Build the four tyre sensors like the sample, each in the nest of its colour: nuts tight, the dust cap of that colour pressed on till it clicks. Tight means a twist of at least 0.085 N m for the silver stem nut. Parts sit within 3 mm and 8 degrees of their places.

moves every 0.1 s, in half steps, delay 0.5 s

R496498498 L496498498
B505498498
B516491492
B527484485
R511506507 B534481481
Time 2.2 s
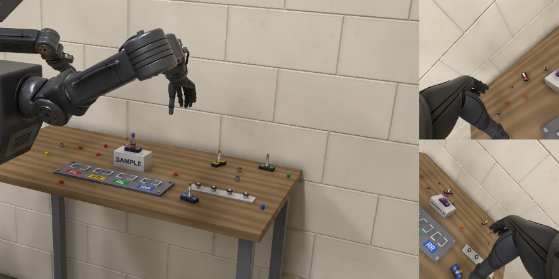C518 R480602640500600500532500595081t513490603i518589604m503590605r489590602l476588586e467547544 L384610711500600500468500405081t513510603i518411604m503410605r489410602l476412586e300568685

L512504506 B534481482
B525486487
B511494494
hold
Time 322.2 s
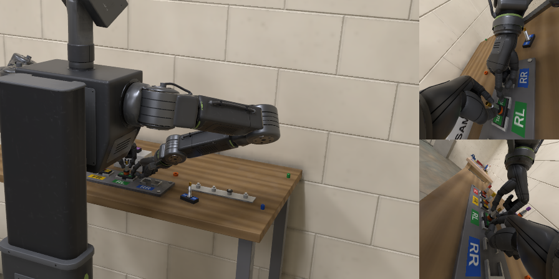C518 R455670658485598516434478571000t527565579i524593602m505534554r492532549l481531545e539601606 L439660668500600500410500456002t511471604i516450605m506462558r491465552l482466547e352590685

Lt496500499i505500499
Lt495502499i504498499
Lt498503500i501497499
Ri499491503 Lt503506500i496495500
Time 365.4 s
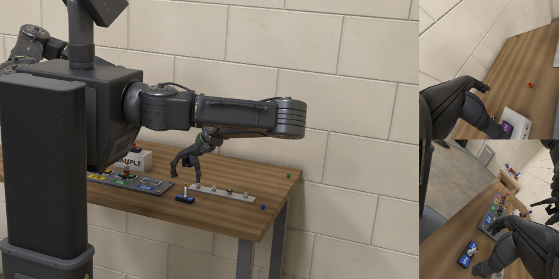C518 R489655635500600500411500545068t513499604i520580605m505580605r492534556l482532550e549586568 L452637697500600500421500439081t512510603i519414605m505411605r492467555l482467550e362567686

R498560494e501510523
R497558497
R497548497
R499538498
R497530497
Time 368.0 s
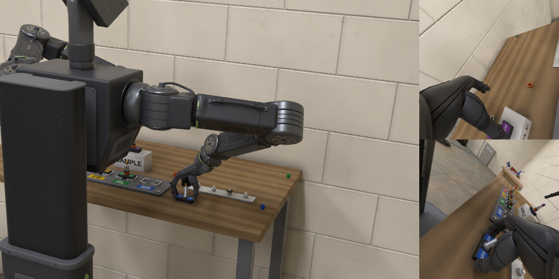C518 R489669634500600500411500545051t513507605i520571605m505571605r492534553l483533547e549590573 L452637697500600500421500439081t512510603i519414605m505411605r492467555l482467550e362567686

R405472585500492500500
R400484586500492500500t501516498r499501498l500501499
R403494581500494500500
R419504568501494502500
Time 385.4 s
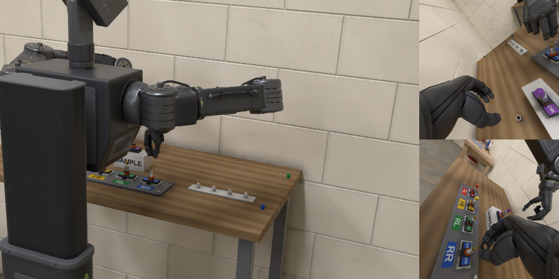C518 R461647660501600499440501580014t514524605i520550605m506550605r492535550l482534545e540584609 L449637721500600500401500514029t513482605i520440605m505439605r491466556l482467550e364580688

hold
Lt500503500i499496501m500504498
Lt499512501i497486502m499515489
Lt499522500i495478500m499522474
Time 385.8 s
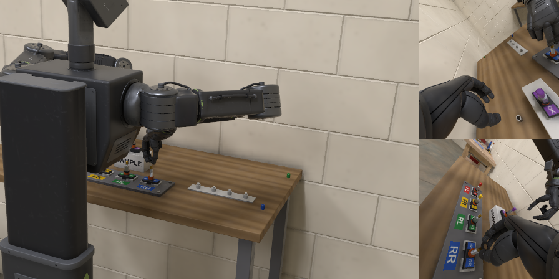C518 R460651660500600500439500579013t513524604i520550605m506550605r492535550l482534545e539587609 L449636721500600500401500514029t513482605i520440605m505439605r491466556l482467550e364580688

Lt500525498i494477497m500519466
Lt501518497m501509473
Li497492498m501502483
hold
Lm500500496
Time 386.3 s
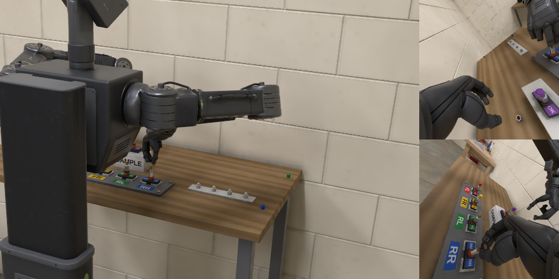C518 R460651660500600500439500579013t513524604i520550605m506550605r492535550l482534545e539587609 L449636721500600500401500514039t512492606i518426607m504454594r491466556l482467550e364581688

Lt500501500m500500498
R499502498 L499502498t500491502i500508502
R500512500 L499514498t500485502i500514502
R502520499 L500532497t500484501i500515501
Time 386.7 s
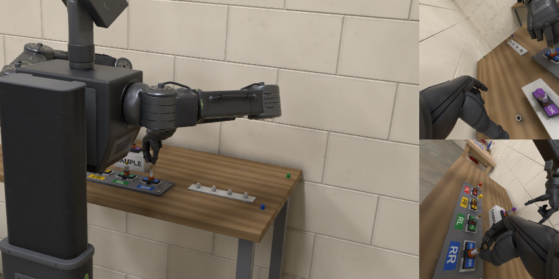C518 R460651660500600500439500579013t513524604i520550605m506550605r492535550l482534545e539587609 L450636721500600500401500514060t513510603i513411604m505463564r491466556l482467550e364580688

R502524499 L500560497t500489500i500511500
R499524498 L500582497t500491500i500510500
R499522498 L500594497t500488500i500512500
R499524498t501507498m499497499 L500592497t500496500i500505500e521548500
R499528498 L499574498t500494499i500504499m500500499r500500499l500500499
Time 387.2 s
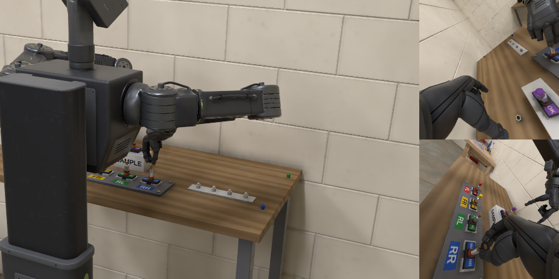C518 R460653660500600500439500579013t513524604i520550605m506550605r492535550l482534545e539588609 L449638721500600500401500514045t513500605i513421606m505463563r491466556l482467550e365582688

R500536497 L499552498t500501500i500503500m501500500r500501500l501500500
R500536497 L499528496t500497500i500504500m500500501r500501500
R500532497t500504499m500498499e495516504 Lt500499500i500501500m500500501r500500501l500500501
R499520498t500501500i500499500m500499500 Lt500493499i500506499m500500498r500499498l500500499
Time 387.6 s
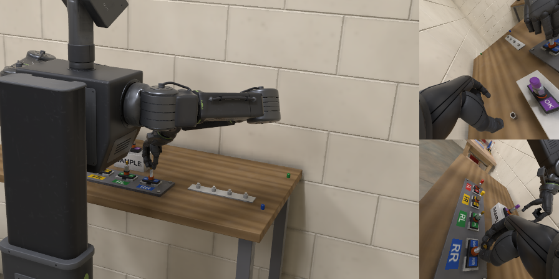C518 R460657660500600500439500579013t513524604i520550605m506550605r492535550l482534545e539591610 L450651721500600500401500514025t513487605i513435606m505463562r491466556l482467550e367590688

R497510497t500499500i500501500m500501500 L499500498t500497500i500501500m500500499r500499500l500500501
Rt500499500i500502500m500502500 Lt500497500i500503500l501500500
Rt500498500i500502500m500502500 Lt500501500i500498500m500500501r500500501l500500501
Rt500498500i500503500m500503500
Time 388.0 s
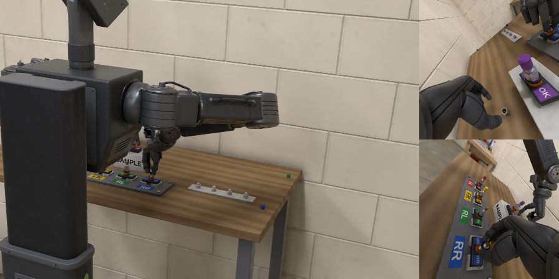C518 R460662660500600500439500579013t513525604i520550605m505550605r492535550l482534545e538594610 L450660721500600500401500514021t513485605i513439605m505463563r492467556l482467550e368593688

Rt500495500i500507500m500507500r500500501l500500501
Rt500497500
Rt500499500r500500503
Rl500500501
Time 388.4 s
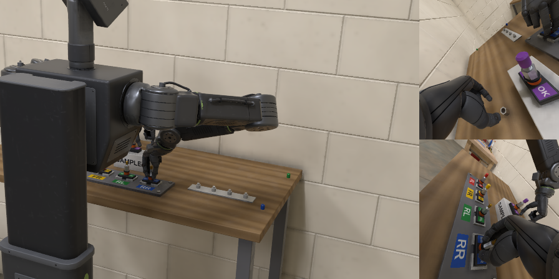C518 R460664660500600500439500579016t513523604i520552606m505551605r492535550l482534545e538595610 L450660721500600500401500514016t513481604i513441605m505463561r492466555l482467550e368593688

R500496497l500500501
R502482499r500500502l500500501
R499466498l500500501
R499450498l500500501
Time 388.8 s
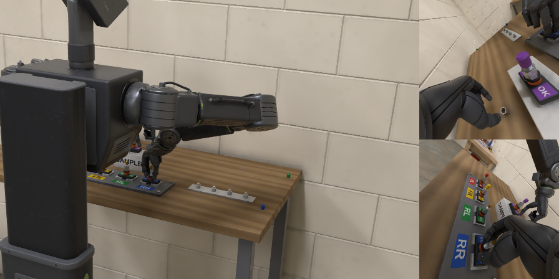C518 R460664660500600500439500579026t513519604i520558606m505557605r492535550l482534545e538595610 L450660721500600500401500514018t513482604i513440605m506463562r492466556l482467550e368593688

R499442498r500499501l500500501
R502440496501498502500l500500501
R513444491503498503500l500500501
R540452476505496506500r500499501l500500501
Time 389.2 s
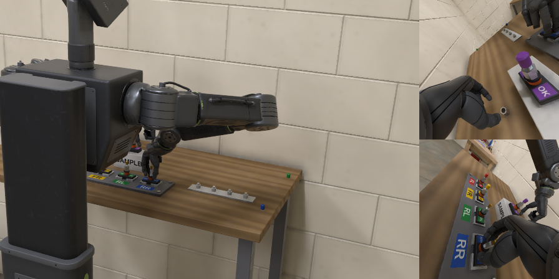C518 R460663660500600500439500579027t513520604i520559606m505559605r492535553l482534547e538593610 L450660721500600500401500514018t513482604i513440605m506463562r492466556l482467550e368593688

R568464459509494508500e543468397 Le506502500
R595478444513492512500l501499502
R612488437515490514500
R614502436516492515500l500499501
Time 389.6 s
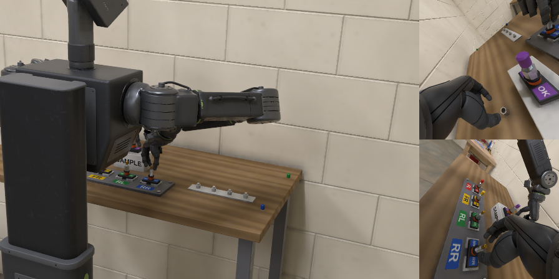C518 R460655660500600500439500579027t513520604i520559606m505559605r492535554l482534548e539589609 L450660721500600500401500514018t513482604i513440605m506463562r492466556l482467550e368593688

R603512442516492512500e510512343
R578520456514494509500
R552524471509496508500
R527518485
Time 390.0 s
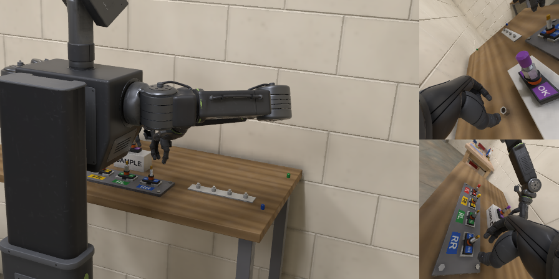C518 R472648654495600506436492576027t513520604i520559606m505559605r492534555l482533550e547583587 L450660721500600500401500514018t513482604i513440605m506463562r492466556l482467550e368593688

hold
hold
hold
hold
